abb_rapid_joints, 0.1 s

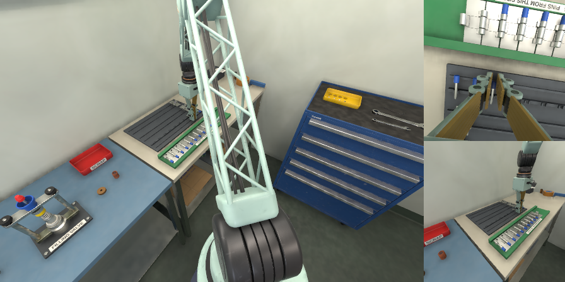R joints 41 48 94 1 38 -43, 667 -547 38, 1 0 -100, -3 100 0, 10. Torso joints 153. Camera 27 143 726, 42 -58 -70, -81 -58 0
MoveAbsJ [40.8,48.2,93.9,0.6,37.6,-43.1], vmax, fine, tool0;
g_MoveTo 10.2;
Set_torso [153.0];

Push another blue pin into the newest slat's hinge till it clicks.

MoveAbsJ [40.8,47.5,94.0,0.4,38.3,-43.0], vmax, fine, tool0;
g_MoveTo 0.0;
